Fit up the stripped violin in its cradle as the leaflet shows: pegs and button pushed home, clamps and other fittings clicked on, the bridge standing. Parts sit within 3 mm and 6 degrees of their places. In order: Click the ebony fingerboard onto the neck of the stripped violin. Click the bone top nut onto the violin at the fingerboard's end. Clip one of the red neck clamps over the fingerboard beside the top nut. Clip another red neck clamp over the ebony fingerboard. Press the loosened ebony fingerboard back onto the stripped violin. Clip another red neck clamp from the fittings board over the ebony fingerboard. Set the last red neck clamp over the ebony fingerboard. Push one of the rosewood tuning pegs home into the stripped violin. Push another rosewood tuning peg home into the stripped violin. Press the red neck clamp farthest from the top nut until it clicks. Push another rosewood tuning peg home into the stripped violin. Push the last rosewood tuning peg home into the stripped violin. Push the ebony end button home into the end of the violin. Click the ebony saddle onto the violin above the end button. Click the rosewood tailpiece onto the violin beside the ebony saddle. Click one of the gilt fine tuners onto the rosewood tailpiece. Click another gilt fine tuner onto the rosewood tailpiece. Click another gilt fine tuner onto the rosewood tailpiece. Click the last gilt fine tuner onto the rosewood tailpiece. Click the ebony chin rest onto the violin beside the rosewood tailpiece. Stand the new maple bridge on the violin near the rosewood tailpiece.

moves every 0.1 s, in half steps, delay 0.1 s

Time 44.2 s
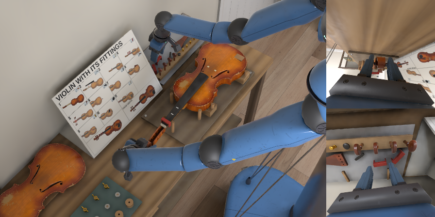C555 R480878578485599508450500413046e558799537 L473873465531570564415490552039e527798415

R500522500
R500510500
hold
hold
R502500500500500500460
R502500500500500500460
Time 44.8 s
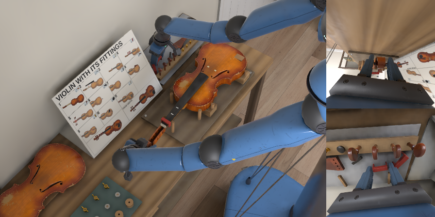C555 R480882578485598508450500413046e556797538 L473873465531570564415490552039e526798415

R500500500500500500460
R500498500500500500461
hold
hold
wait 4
R500480500
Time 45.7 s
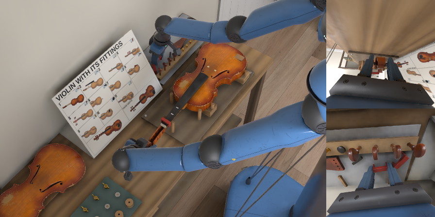C555 R480882578485598508450500413038e556797538 L473873465531570564415490552039e526798415

R500458494500498500500
R505438472500486500500
R511422448500474500500
R514420424500464500500
R516430408500456498500
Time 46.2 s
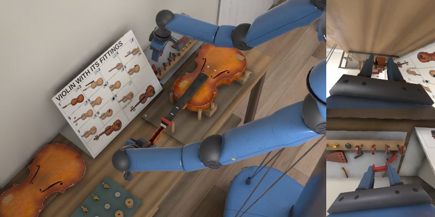C555 R481869572484598507459500409038e563804533 L473873465531570564415490552039e526798415

R518448396500450498500
R518464388498444500500
R520480382498442500500
R521492380500442498500
R521498380500442498500
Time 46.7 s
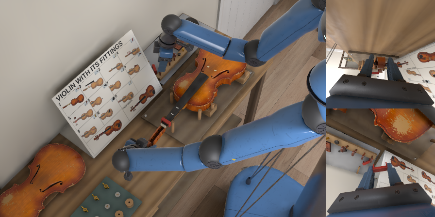C555 R486856543482598499506500400038e572812521 L473873465531570564415490552039e526798415

R519500380498440500500
R519498380498440500500
R521496380500442500500
R522496382500444500500
R520500388498446500500
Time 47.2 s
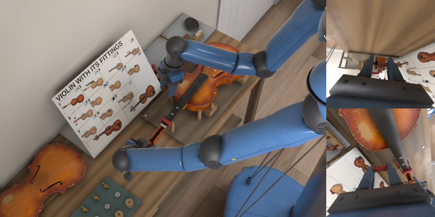C555 R492855510485598490558501418038e578815511 L473873465531570564415490552039e526798415

R512510422498460498500
R507518458498478498500
R502514484
R502506496
hold
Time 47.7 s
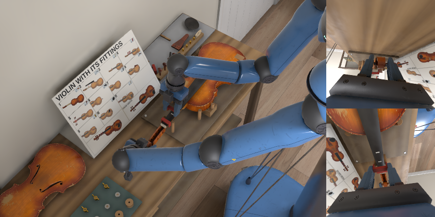C555 R495858492490598486580499440038e579815507 L473873465531570564415490552039e527798415

hold
hold
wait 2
R500506502500498500500
R500516504
R500520502
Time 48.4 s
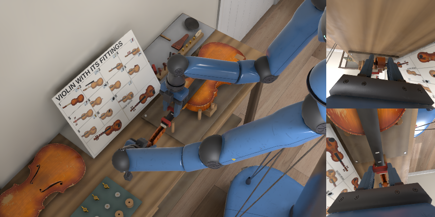C555 R495859492490598485580499440038e579816507 L473873465531570564415490552039e526798415

R500520500
R500520500
R502518500
R502516500
R500514500
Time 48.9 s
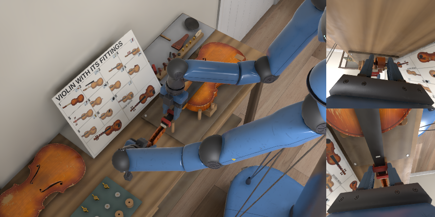C555 R495864492490598485580499440038e580816507 L473873465531570564415490552039e526798415

R500514500 L500498500
R500518502 L500496500
hold
R500520502 L500494502
hold
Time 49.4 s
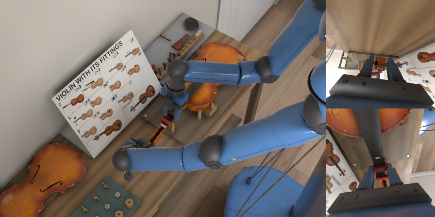C555 R495865492490598485580499440038e580816507 L473873465531570564415490552039e526797415

hold
R500514502 L500496500
R500508502 L500498500
R500502502
R500496502 L500500500
hold
